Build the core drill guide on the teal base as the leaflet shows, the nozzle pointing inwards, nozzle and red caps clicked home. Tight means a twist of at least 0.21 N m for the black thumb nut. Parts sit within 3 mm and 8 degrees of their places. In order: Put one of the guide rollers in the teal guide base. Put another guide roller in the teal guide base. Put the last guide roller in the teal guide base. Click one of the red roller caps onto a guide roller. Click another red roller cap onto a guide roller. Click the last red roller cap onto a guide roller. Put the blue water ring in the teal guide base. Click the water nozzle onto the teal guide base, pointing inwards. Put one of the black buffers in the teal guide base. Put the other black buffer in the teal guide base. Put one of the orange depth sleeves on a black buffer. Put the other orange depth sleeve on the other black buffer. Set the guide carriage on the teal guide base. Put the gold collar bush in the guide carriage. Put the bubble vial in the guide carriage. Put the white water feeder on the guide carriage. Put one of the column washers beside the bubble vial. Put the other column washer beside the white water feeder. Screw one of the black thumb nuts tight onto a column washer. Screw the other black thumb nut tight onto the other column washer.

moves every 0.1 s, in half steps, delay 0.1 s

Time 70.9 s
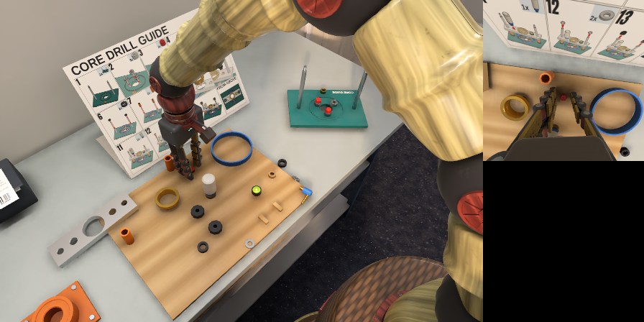C551 R462667385500600500560500580031e521528330

R503496500500500500476
hold
hold
hold
hold
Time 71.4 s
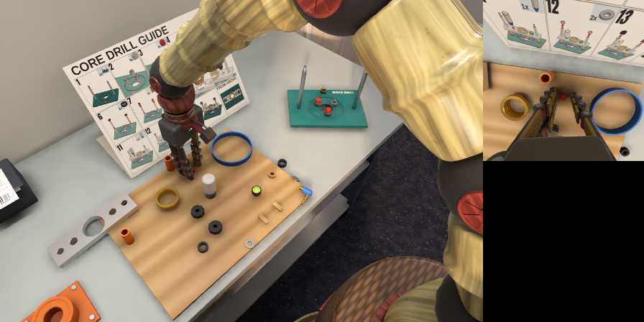C551 R462667385500600500560500580023e521528330

hold
hold
hold
hold
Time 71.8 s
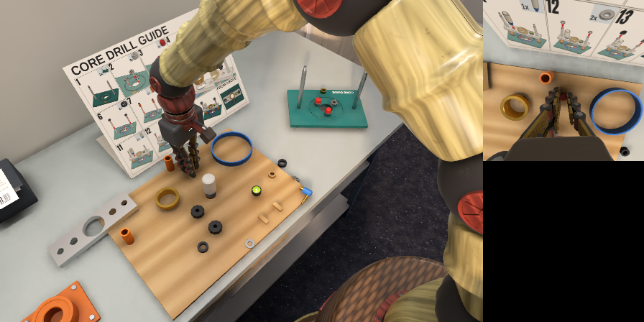C551 R462667385500600500560500580013e521528330

hold
R504476501
R510452504
R530432515500502500500
R555428527500504500500
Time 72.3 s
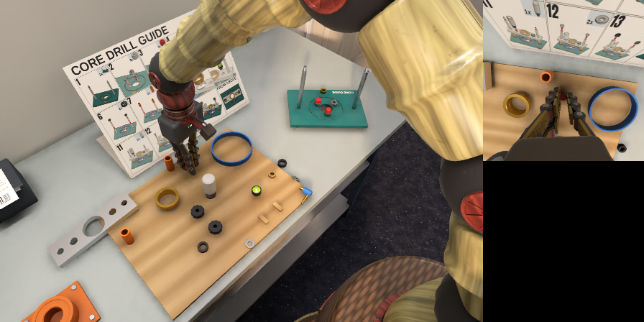C551 R464660386500600500560500580013e524524328

R573432542500506500500
R585440547499506499500
R588448550499506499500
R591452550500506497500
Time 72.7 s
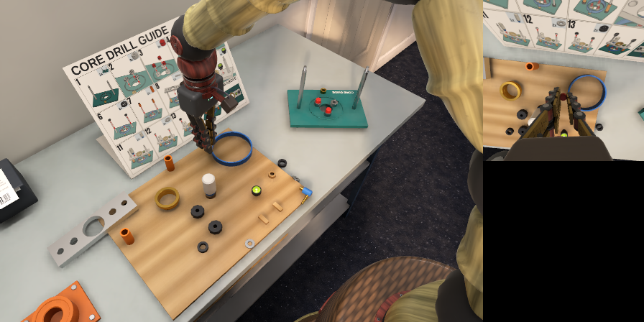C551 R478649394499600500563501578013e536518327

R595458551501506499500
R595460551501508499500
R596464552501508499500
R595466554500508497500
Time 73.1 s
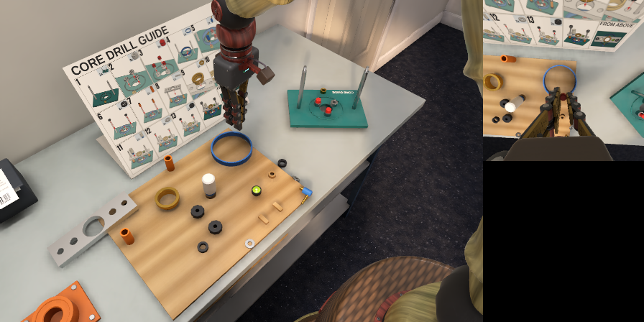C551 R499640406499600500568500574013e545515328

R595472554500508497500
R596476552500508497500
R598478554501508499500
R598480554500508500500
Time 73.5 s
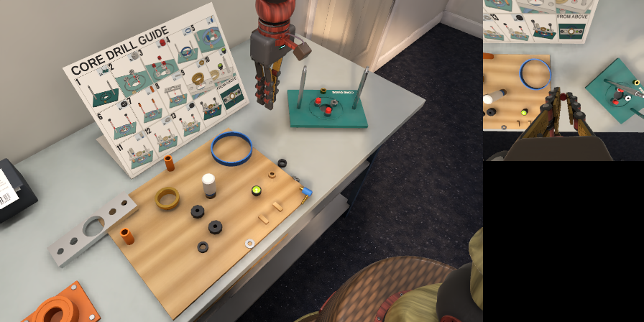C551 R516635416500600500571500570013e553514331

R598486554501508499500
R598492554501508499500
R596498552501508499500
R596506552501506499500
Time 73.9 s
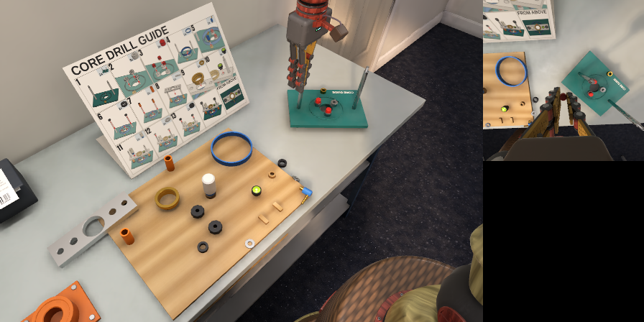C551 R536633428499600499575501566013e560516337

R595516551501506499500
R591530550
R582550544501504499500
R569566538
